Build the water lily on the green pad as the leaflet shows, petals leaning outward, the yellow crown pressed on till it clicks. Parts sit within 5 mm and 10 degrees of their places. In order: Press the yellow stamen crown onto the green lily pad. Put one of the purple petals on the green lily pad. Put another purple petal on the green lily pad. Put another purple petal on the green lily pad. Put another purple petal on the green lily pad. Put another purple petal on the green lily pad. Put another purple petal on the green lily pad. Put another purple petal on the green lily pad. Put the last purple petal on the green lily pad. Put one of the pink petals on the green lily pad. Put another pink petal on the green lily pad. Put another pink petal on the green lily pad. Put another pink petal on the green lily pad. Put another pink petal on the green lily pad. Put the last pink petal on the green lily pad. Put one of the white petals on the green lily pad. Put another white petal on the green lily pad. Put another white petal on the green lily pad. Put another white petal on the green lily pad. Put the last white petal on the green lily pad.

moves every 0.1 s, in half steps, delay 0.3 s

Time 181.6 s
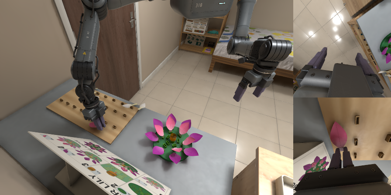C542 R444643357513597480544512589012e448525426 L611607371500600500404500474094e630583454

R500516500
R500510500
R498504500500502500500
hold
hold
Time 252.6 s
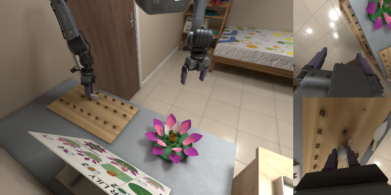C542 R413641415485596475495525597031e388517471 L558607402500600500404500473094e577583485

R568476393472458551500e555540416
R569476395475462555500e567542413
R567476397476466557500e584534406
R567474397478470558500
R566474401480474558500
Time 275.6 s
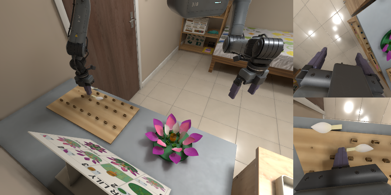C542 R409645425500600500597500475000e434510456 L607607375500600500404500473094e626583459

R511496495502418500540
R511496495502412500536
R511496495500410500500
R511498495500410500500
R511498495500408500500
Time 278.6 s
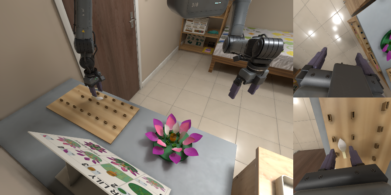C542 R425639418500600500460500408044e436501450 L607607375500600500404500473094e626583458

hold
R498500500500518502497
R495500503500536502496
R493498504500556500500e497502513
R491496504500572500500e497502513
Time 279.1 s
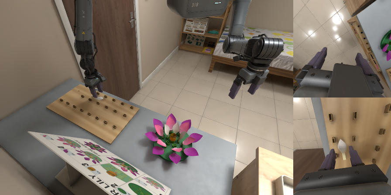C542 R425641418500600500462500407044e436503449 L607607375500600500404500473094e626583459

R490496502500582500500
R489496505500586500497
R489496505500588500500
R489496505500588500497
R489496505500590500500
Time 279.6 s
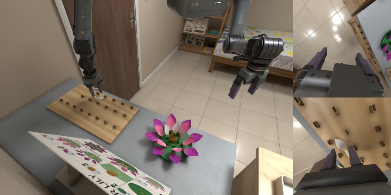C542 R423640419500600500418500442040e436503451 L607607375500600500404500473094e626583459

R489496505500590500497
R489498507500588500500
R489498505498588500497
R489496505500590502500
R489496505500590500497
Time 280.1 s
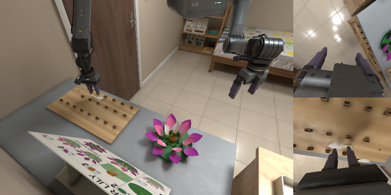C542 R420639420500600500403500523031e435502453 L607607375500600500404500473094e626583459

R489496505500588500500e497504515
R489496505500588500497
R491496504500588500500
R489496507500586500500
R491500504500574500500
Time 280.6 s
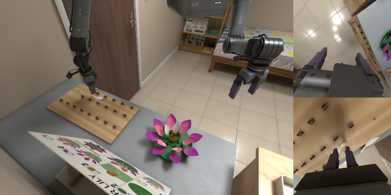C542 R416638421500600500453500588025e435503455 L607607375500600500404500473094e626583459

R493504504500562500500
R496508501500546500500
R496512501500530500500
R498512500500514500500
R500508500
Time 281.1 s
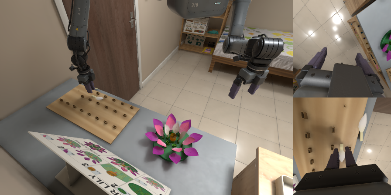C542 R414638423500600500525500597022e434503457 L607607375500600500404500473094e626584458

R500506500
hold
hold
hold
R498514500
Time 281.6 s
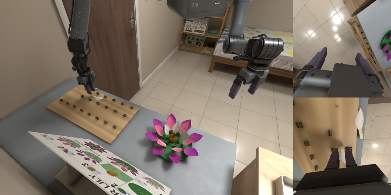C542 R413640423500600500539500592022e434505456 L607607375500600500404500473094e626584458

R498526498500500502500
R500526500
R500520500
R498518500
R498518500
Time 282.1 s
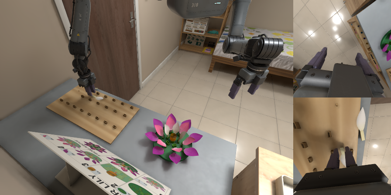C542 R413644423500600500538500592022e435507454 L607607375500600500404500473094e626584458

R500512500
hold
hold
R500500500500500500497
R500500500500500500496
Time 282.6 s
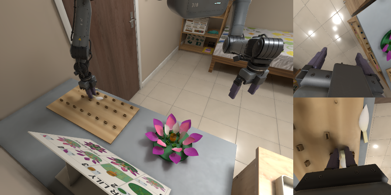C542 R413648423499600500538500592022e435511451 L607607375500600500404500473094e626584458

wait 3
R500500500500500500497
hold
R500500500500500500497
hold
R500500500500500500497
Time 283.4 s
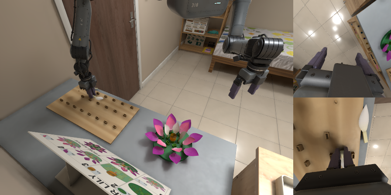C542 R413648423499600500538500592015e435511451 L607607375500600500404500473094e626584458

hold
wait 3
R501480494
R502464483
R500468455
R504482425
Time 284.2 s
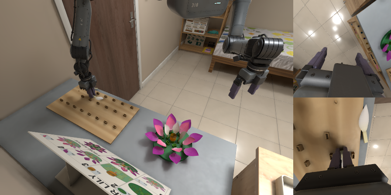C542 R413648423499600500538500592012e435511451 L607607375500600500404500473094e626584458

R508490416
R507494423
R502504446
R501514467
R501514485
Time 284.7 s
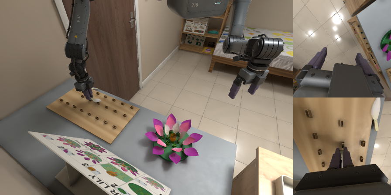C542 R414642409499600500538500592012e435511449 L607607375500600500404500473094e626584458

R501510496
R498506502
R500504502
hold
hold
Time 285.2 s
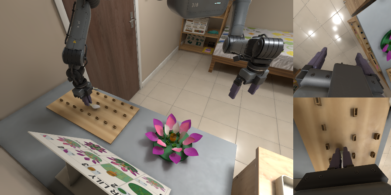C542 R415644400499600500538500592012e437517444 L607607375500600500404500473094e626584458

hold
R500508500
R500516500
R500518500500498498500
R498516500
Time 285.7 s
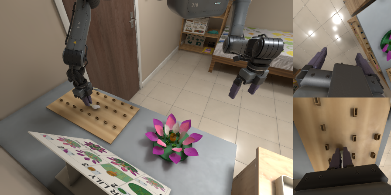C542 R415644400499600500538500592012e437517444 L607607375500600500404500473094e626584458

hold
hold
hold
R500500500
R500500500500500500513
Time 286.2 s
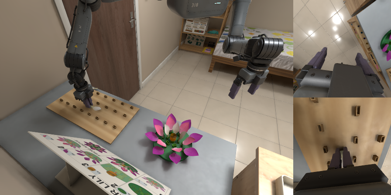C542 R415648400500600500538500593012e438519442 L607607375500600500404500473094e626584458

hold
hold
hold
hold
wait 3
R500482500
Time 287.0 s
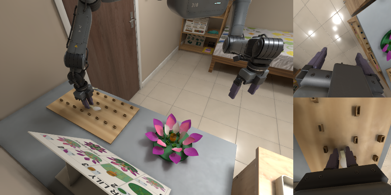C542 R415648400500600500538500593025e438519442 L607607375500600500404500473094e626584458

R500462500
R498458500
R500466500
R502478500
R502488500
R498494500
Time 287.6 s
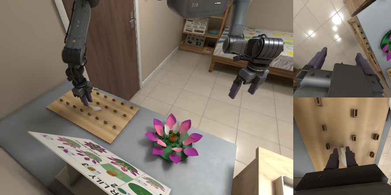C542 R414642400500600500538500593025e437515445 L607607375500600500404500473094e626584458

R498496500
hold
hold
hold
R504500499500484500511
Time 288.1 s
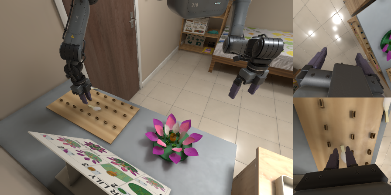C542 R414638400500600500538500593025e436513447 L607607375500600500404500473094e626584458

R505500497500464500500
R507500496500444500500
R509500496500430500500
R509500496500420500500
R509498496500412500500
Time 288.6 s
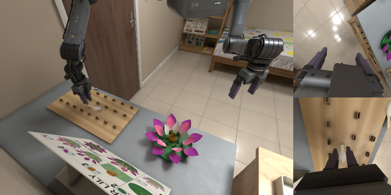C542 R415638400500600500520500598034e436513447 L607607375500600500404500473094e626584458

R511498495500410500500
R511498495500412500500
R511500495500412500500
R511500495500410500500
R512500497500410500500
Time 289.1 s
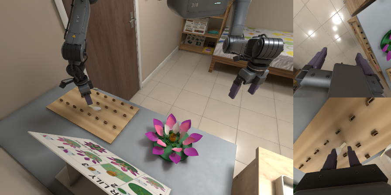C542 R418638399500600500444500583036e436512447 L607607375500600500404500473094e626584458

R511498495500410500500
R511498495500412500500
R511498495500412500500
R511500495500412500500
R511500493500412500500
